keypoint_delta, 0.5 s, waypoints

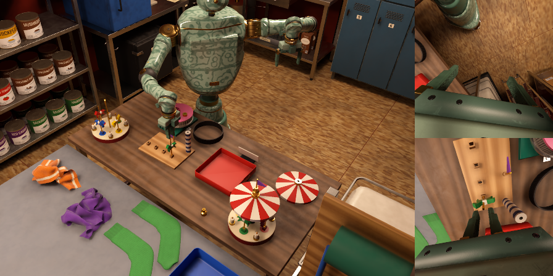R -173 1189 1404, 0 100 1, 59 0 81, 21. L 433 1011 1794, 0 100 0, 98 0 20, 110. Base. Camera 1352, 0 65 76, 100 -1 0

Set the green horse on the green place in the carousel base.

R498536500500500499501501498 L500500500 B500500500
